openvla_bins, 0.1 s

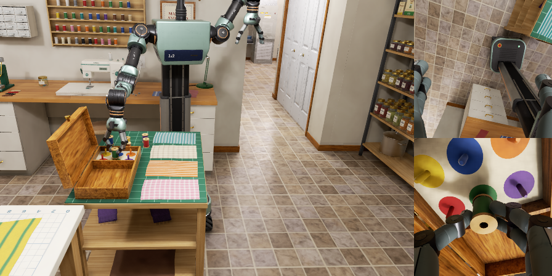R -414 52 1464, -9 98 19, 97 13 -21, 20, tips 0 -20 146, 12 16 146, -12 19 147. L 236 -533 1791, -4 92 40, -95 9 -29, 126, tips 0 75 145, 12 -74 147, -12 -74 147. Base. Camera 1582, 3 -92 -40

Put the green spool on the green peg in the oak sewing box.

128 129 129 128 128 128 11 128 128 128 128 128 128 128 128 128 128 128 128 128 128 128 255 128 128 128 128 128 128 128 128 128 128 128 128
